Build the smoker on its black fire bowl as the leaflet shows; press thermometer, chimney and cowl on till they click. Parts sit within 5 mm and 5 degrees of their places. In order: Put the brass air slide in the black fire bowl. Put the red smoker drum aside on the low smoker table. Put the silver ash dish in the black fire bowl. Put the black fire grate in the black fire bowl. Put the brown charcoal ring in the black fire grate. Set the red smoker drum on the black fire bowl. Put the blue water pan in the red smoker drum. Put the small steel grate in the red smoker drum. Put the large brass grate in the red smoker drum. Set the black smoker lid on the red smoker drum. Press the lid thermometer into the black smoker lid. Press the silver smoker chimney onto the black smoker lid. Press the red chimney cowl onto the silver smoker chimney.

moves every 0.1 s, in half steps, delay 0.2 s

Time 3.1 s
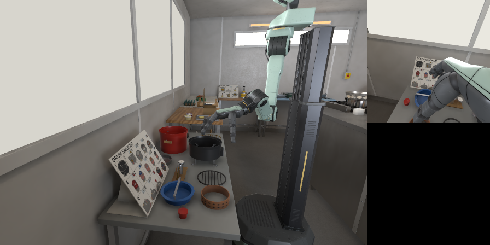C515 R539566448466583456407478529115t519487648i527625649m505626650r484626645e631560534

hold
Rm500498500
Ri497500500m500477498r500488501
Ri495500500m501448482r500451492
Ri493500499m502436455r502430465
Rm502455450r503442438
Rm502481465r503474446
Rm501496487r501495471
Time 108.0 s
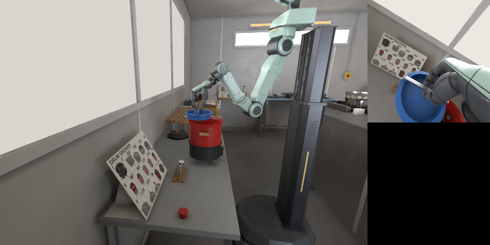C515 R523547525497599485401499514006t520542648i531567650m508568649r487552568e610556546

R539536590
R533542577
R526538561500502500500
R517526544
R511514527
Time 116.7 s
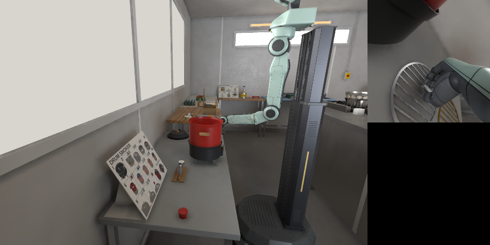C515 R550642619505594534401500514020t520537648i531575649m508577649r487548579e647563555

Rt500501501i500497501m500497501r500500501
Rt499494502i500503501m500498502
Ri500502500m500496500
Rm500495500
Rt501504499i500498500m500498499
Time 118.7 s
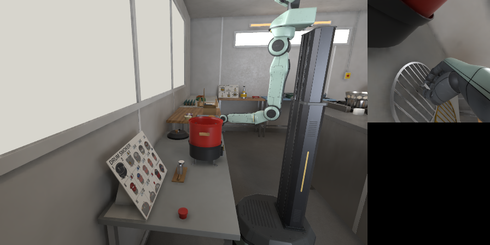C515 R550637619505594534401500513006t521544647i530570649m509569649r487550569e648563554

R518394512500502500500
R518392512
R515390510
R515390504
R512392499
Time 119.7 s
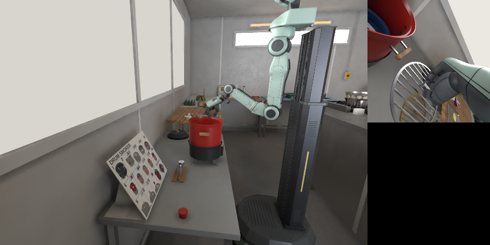C515 R557580620504594534401499514006t521544647i530570649m509569649r487551567e647563554

R475426424
R470436417
R467446411
R466458405t501527489
R464470402
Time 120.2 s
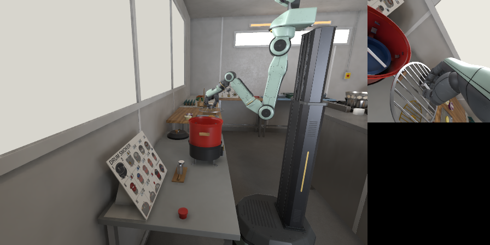C515 R552558601505594535401500514006t521544647i530570649m509569649r487551567e637562558

R462492400
R462514400
R464534406
R470546415
R477548428
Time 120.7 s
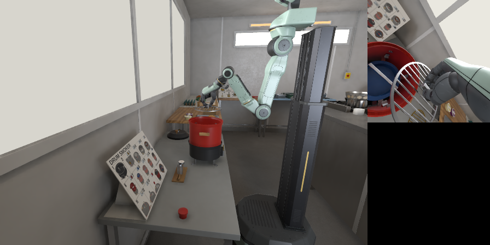C515 R542554575505594535401500514006t520544647i530570649m509569649r487551567e628561555

R483540442
R489526459
R493514475
R497506488
hold
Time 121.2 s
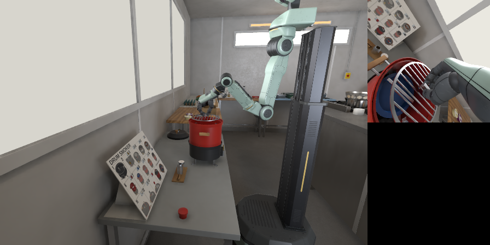C515 R536565557506594535401501514006t520544647i530570649m509569649r487551567e631561551

hold
hold
hold
hold
hold
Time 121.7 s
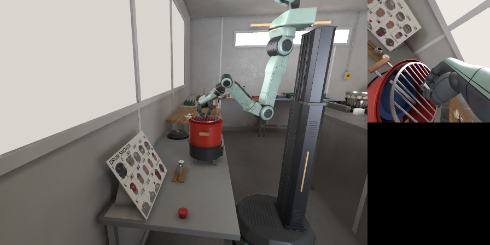C515 R536566555505594534401500514006t520544647i530570649m509569649r487551567e631561551

R504504503498494502500
R509514505497490504500
R509532505498490504500
R504552502498494502500
R500564500
R500566500
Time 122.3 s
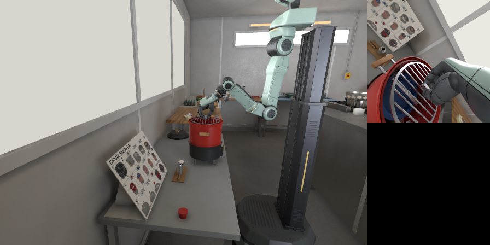C515 R537572556501594533400498508006t520544647i530570649m509569649r487551567e637562553

R500556500500500502500
R502544500
R502530500
R500520500
R500514500
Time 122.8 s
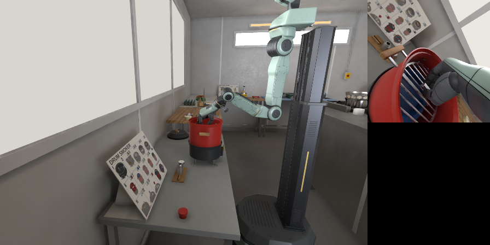C515 R537587556501595533400498508006t520544647i530570649m509569649r487551567e645563554

R500510502
R500504500
hold
hold
hold
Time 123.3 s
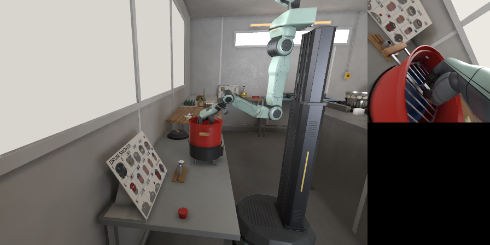C515 R537590556500595533400498508006t520544647i530570649m509569649r487551567e647563555

hold
Rt500514496i499493498m499492497
Rt500499500i500499500m500499500
Ri500501500m500501500
hold
R502502502t500500499i500501500m500501500
Ri500501500m500501500
Rt500495500i500505500m500505500r500500501
R500500500t500492501i500509500m499509500r500498506
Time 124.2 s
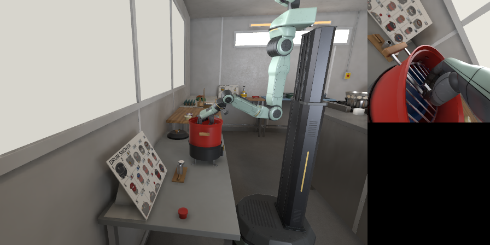C515 R537590556500595532400498508010t520542648i530571649m509570649r487551567e647563555

Ri500507500m499507500
R500496500i500503500r500499506
R500472500i500499501r500499507
R498444498
R498426498r500499504
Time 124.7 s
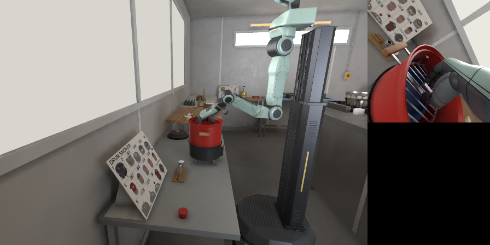C515 R537590556500595532400498508025t520535648i530580649m508579649r487549573e647563555

R500418504500500500500t500499501i500501500
R507420527498498504500r500500501
R513428555497496508500
R519454574497496510500
R520478582497496512500
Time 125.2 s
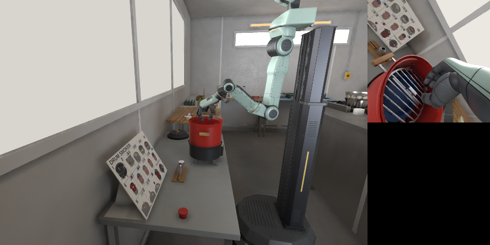C515 R537570558498595532400496507027t520533649i530580650m508579649r487548579e640562554

R520490582498496514500
R520500580498496514500
R520510580499496512500
R520516582499498510500
R520526584501498510500
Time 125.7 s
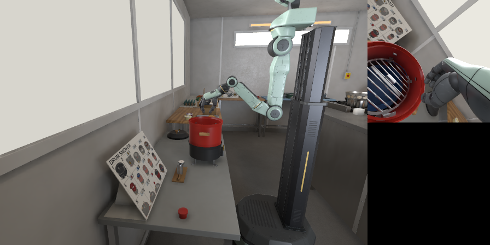C515 R542564579485595528401484502027t520533649i530580650m508579649r487548580e649563554

R523536586501500508500
R523548590503502506500
R524560596505502505500
R524570598
R524576596504504500500
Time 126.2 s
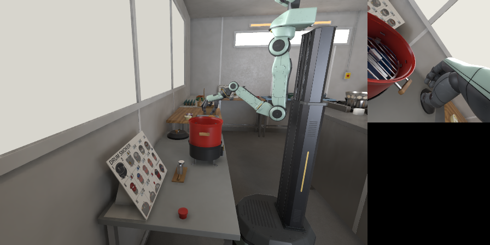C515 R547572603477593527403476501027t520533649i530580650m508579649r487548580e654562549

R521578594505506495500
R519578592505506493500
R519576592505506489500
R519576592505506487500
R517578593502506486500
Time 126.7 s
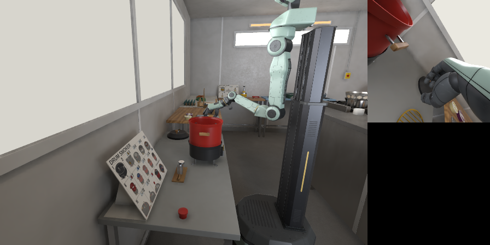C515 R553592630478593530403476503027t520533649i530580650m508579649r487548580e649562551

R517578593502508484500
R515576593504510481500
R515576591504508479500
R514572579502506482500
R510566565502506486500
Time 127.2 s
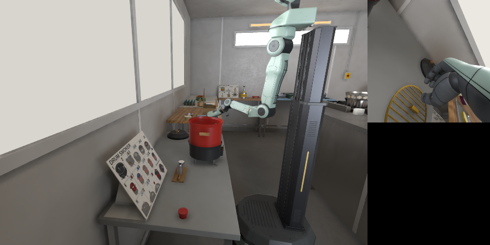C515 R559614656493594533401489509027t520533649i530580650m508579649r487548580e639562566

R508552545503504492500
R503534526502502496500
R499516512
hold
hold
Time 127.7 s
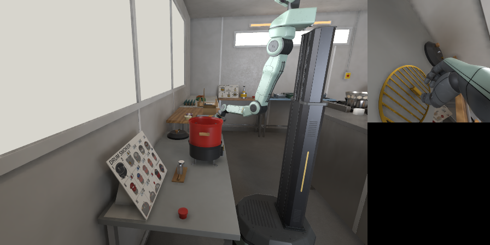C515 R563630672504594533401500514027t520533649i530580650m508579649r487548580e632558580

R500500498
hold
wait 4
R498500500
hold
hold
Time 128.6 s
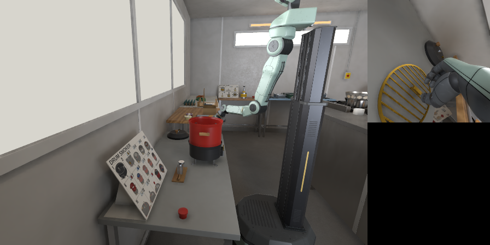C515 R563631672505594534401500514027t520533649i530580650m508579649r487548580e632558580

R500504498
R498518498
R498534498500502500500
R498542500
R498540500t500502500i500497500m500499501
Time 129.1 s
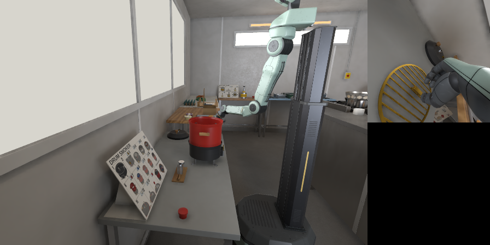C515 R562633672505594534401500514027t520533649i530580650m508579649r487548580e632558581

R500530500t500504499i500497499m500499500
R502520498t500508498i500496499m500497499r500500498
Rt499500500i500499500m500499500r500501500
R500502500r500500501
Rt500497501r500500501
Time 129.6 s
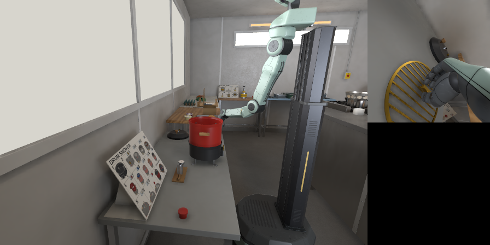C515 R562642672505594534401500515021t520537648i530577650m508578649r487548579e630557583

Rt500501500i500498500m500498500
Rt500505500i500495500m500495500
Ri500495500m500495500
Rt500504500i500495500m500495500
Rt500502500i500494500m500495500
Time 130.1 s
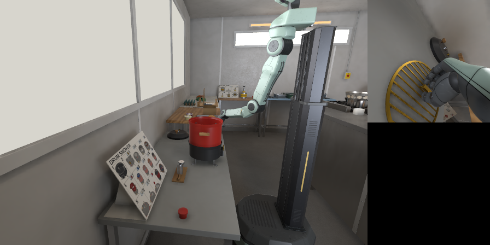C515 R562642672505594534401500515019t519537649i530575650m508575650r487548580e630557583

Rt500499500i500494500m500495500
Ri500494500m500494500
Ri500499500m500497500
R500500500t501514496i499494497m499495497r500500498
Rt503528490i498489495m499491494r500500496
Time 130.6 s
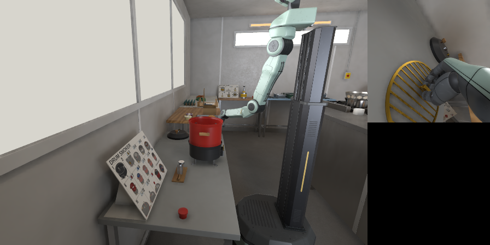C515 R562642672505594534401500515010t519538649i531567651m508568650r487548580e630557583

Rt504536485i497484493m499486492
Rt504534486r500500496
Rr500500497
Ri496484493r500500497
Rr500501497
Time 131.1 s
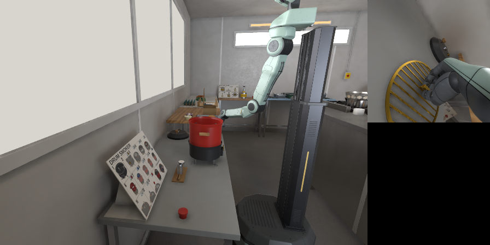C515 R562642672505594534401500515006t520541648i531566650m509567649r487549575e630557583

R500494500
R500474500r500501497
R498450496
R496428480i497483493r500501497
R492414465
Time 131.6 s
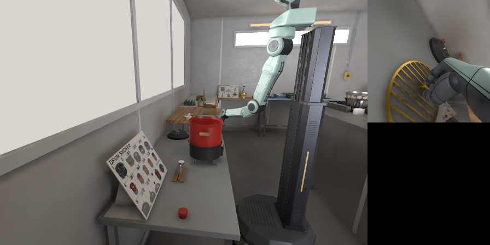C515 R562640672505594534401500515006t520542648i530566650m509567649r487550571e631557582

R486408451
R483410442r500501499
R482412436
R482412434
R482414434
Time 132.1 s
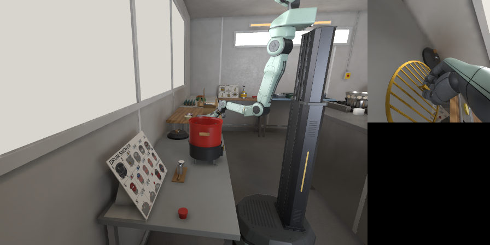C515 R559617662505594534401500515006t520542648i531566650m509567650r487551568e635561571

R480414434
R480412434498502498500
R482412432
R481416430
R481418428
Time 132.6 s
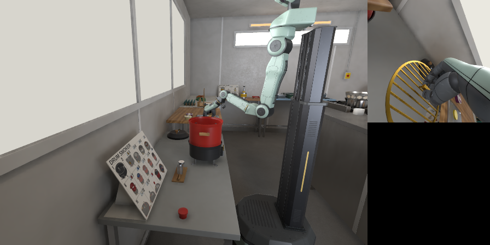C515 R555596646505594534401500515006t520542648i531566650m509567650r487551567e638562564

R481420424
R480424420
R480430416
R479436412
R478444404
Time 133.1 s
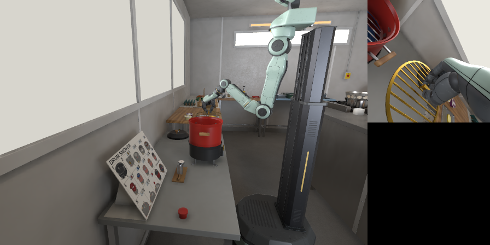C515 R549572623506594534401500516006t520542648i531566650m509567650r487551567e636562562

R478452400
R477466396
R479480394500498500500
R479496392t505532486m497485492
R479508392498498500500
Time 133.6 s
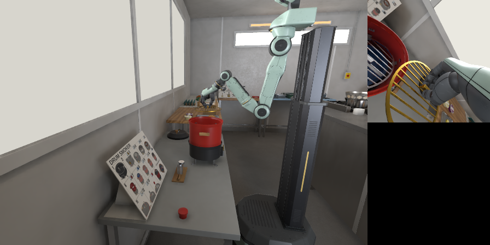C515 R544558600505594534401500516005t520542648i531566650m509567650r487551567e631561559

R481520394
R482530397
R483530411498498500500
R487526427
R492518449498498500500
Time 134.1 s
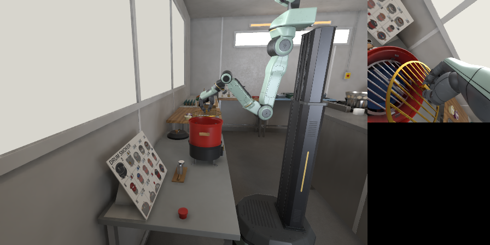C515 R538561568505594535401500515005t520542648i531566650m507567650r487551567e631561553

R494510468
R496504486
hold
hold
hold
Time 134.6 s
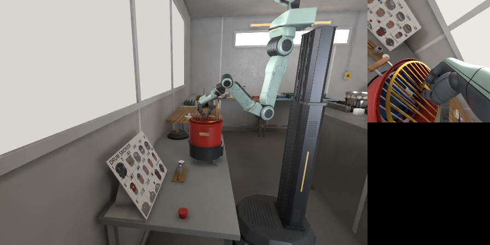C515 R536566555505594534401500514005t520542648i531566650m507567650r487551567e632561551

hold
hold
hold
R500502500494500503500
R500506500489498505500
R502508502487498508500
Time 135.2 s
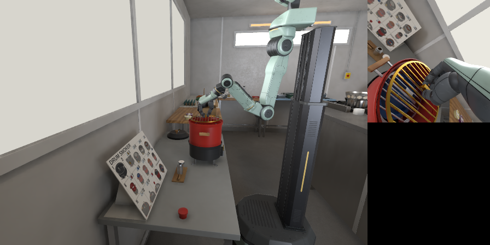C515 R536566555504594533401500513005t520542648i531567650m507567650r487551567e632561551

R502508502487500508500
R502510502489500505500
R500510502492500503500
R500510502496500500500t504532487i496482492
R500508502
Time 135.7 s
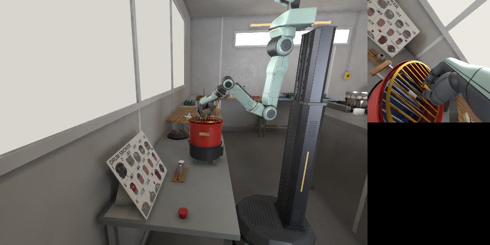C515 R536569555499597523401496513005t520542648i531567650m507567650r487551567e637562553

R503504506
R503500508
R501500506
R500504504502500500500
R500508500506500499500
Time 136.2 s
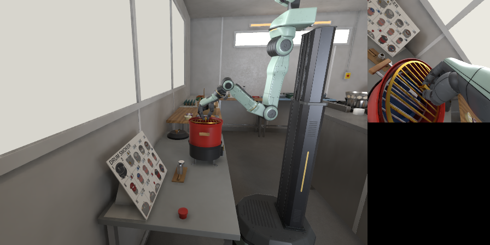C515 R536571557499598521401496513005t519542648i532566650m507567650r487551567e639562554

R500512496510500499500
R500514496510500499500
R500514496510500499500
R499510494510500499500
R499506494508500499500
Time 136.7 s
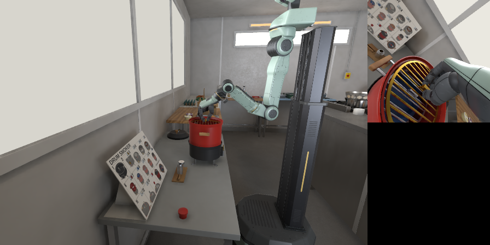C515 R536574556500596528401496513005t520542648i532566650m507567650r487551567e640562554

R500502498
hold
hold
Ri495482492
hold
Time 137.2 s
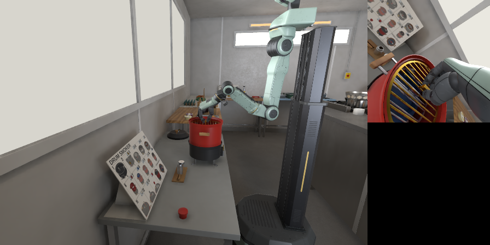C515 R536576556500595532401496513006t520542648i532566650m507567650r487551567e640562553

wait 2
R502510498504502502500
R502518498506506503500
R500518498504504502500
R498510498
R500506498
Ri495481492
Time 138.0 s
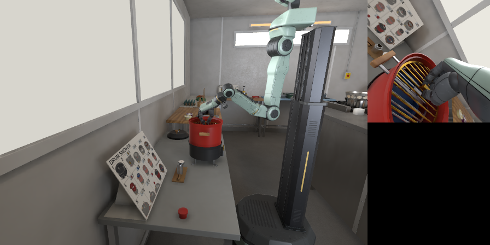C515 R536579556500594535401494515005t519542648i532566650m507567650r487551567e642562554

R500508500
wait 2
Rt502517494i496490496m500492496
R500506500t500499500i499500500m500499500
Ri500501500m500501500
hold
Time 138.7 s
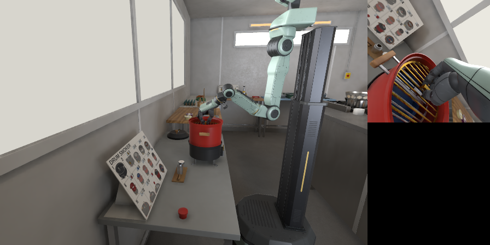C515 R536579556500594535401494515006t519541648i531566650m507567650r487551567e642562554

Rt501500500i501501500m500501500
Rm500501500
Rt500496500i501506500m500505500r500500501
Rt500492500i501513500m500510500r500498506
Ri499516500m501509500r500497508
Rt501497500i498515500m501505500r500497508
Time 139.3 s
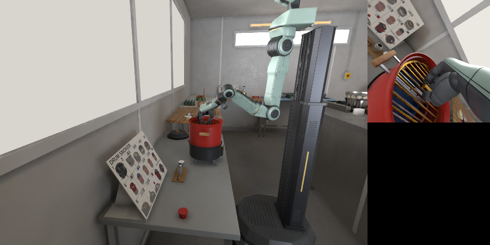C515 R536579556500594535401494515012t519538649i532568650m507570650r487552567e642562554

Rt501501500i498511500r500499506
R498496500i499499500r500500504
R500470500i500495501
R500440504500502502500t500497500i500498501m500504500
R499426526497504506500t500493500i500504500m500507500r500500501
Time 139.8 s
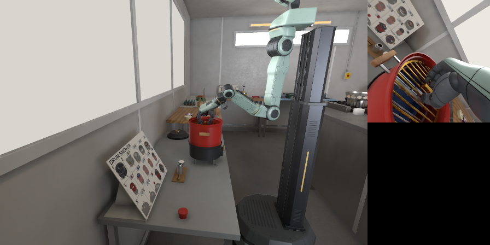C515 R536579556500594535401494515029t520533649i530585649m508579650r487548578e642562554

R501430554491506511500m500507500
R500452581488510516500
R500476597486514518500
R500494601487514522500
R498506603489516524500
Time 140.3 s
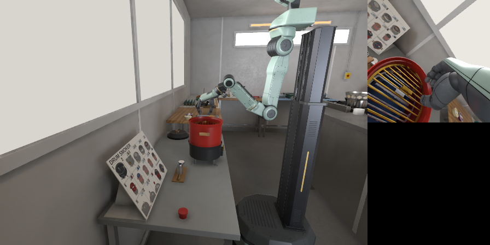C515 R536564563495595531402488519039t520527649i531585650m508586650r487548580e638562554

R499518605489518522500
R495532611489520522500
R494546616489524522500
R494558616488526520500
R493568610488526516500
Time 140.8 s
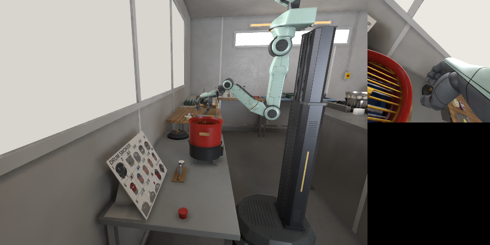C515 R534566595479596519411473537041t520526649i531586650m508587650r487548580e646563555

R491574606487526512500
R489576606485526508500
R489576606483526506500
R488578604480524504500
R488578604476522501500
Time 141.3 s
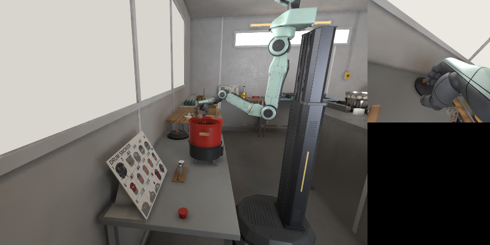C515 R532581622470595512425469559041t520526649i531586650m508587650r487548580e642562558

R488576604474520499500
R489570596474518499500
R492564586476516501500
R493558577478514501500
R492558567480510500500
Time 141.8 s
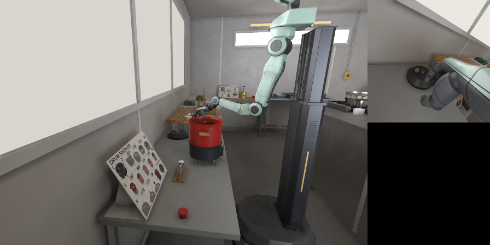C515 R528604652470595494441486579041t520526649i531586650m508587650r487548580e628559574

R493554555486508500500
R496542537492504499500
R498526518
R499512506
R500504500502502500500
